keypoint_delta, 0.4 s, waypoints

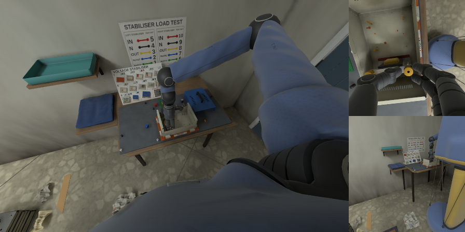R -32 674 447, 0 100 0, 11 0 -99, 24, tips 0 -24 176, 15 23 178, -15 23 178. Base. Head -17 53. Camera 1575, 0 80 60, 100 0 0

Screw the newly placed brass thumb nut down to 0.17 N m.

R499498499468499486535499512t500498500i500502500m500503500
